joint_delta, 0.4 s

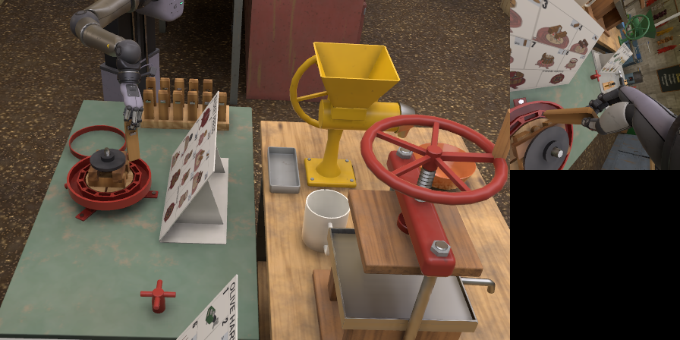R joints 146 97 43 76 -121 -66 15, 403 -642 272, -16 -19 -97, 81 -58 -2, 9, tips 12 28 105, 21 49 106, 5 51 105, -8 34 54. Torso joints 827. Base. Camera 1346 -1772 1225, -35 72 -60, 88 47 6

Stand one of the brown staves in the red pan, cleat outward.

R397365403235806700279491t500504499i499497499m500498499r500500500 B500500500
